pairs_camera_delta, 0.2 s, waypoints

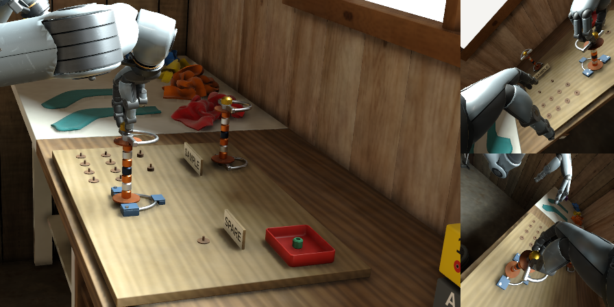R -205 -62 1513, -7 95 32, -39 -32 86, 17, tips 17 30 124, 25 63 125, 6 63 125, -14 42 57. L -365 -177 1687, -7 95 31, -97 0 -24, 96, tips 17 13 122, 29 -106 123, 6 -107 125, -18 -107 121. Base. Camera 630, 7 -95 -32

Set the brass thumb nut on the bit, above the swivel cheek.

R: position x=-1 y=+1 z=+0 grip=-15 thumb thumb_x=+2 thumb_y=+17 thumb_z=-5 index index_x=-1 index_y=-8 index_z=-2 middle middle_x=+0 middle_y=-8 middle_z=-3 ring ring_x=+0 ring_y=-1 ring_z=+1 | L: position x=+0 y=+0 z=+0
